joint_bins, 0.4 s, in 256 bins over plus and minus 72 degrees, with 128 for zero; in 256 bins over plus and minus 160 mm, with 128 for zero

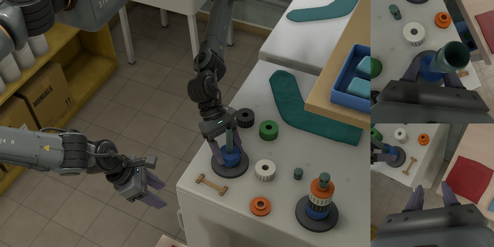R joints 80 88 -128 130 -15 -22 -109, 341 -310 1005, 44 30 -85, 57 -82 0, 46. L joints 30 23 -85 97 1 -56 -120, 406 -49 896, 53 -30 -79, -49 -87 0, 56. Torso joints 596. Base. Camera 790 -787 1991, -38 54 -75, 87 49 -9

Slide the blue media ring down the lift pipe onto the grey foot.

128 128 128 128 128 128 128 123 128 128 128 128 128 128 128 212 128 128 128 128
